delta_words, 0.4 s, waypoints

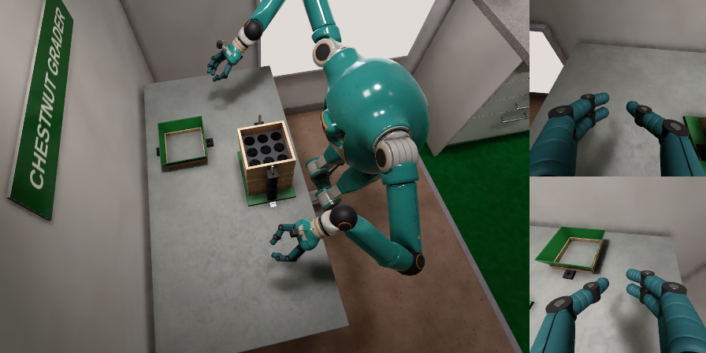R -206 929 959, -70 64 -31, -40 0 92, 24, tips 0 -21 145, 12 20 147, -12 20 147. L 37 934 247, -74 64 -18, -24 -1 97, 24, tips 0 21 145, 12 -20 146, -12 -20 147. Base. Camera 1114, 0 88 47, 100 0 0

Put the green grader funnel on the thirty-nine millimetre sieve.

R right 0 open 1t500500500i500500500m500500500 L right 0 open 1t500500500i500499500m500500500 B511441533
